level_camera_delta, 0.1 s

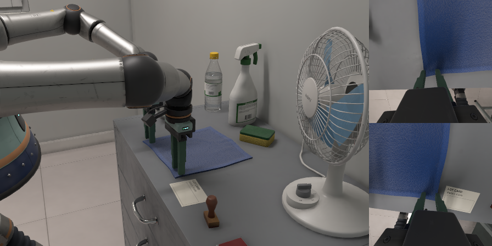R -20 490 827, -1 100 0, 45 0 -89, 25. L -109 489 1004, 0 100 1, 44 1 -90, 25. Camera 513, 0 40 91, 100 1 0

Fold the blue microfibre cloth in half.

R500505500 L500506500
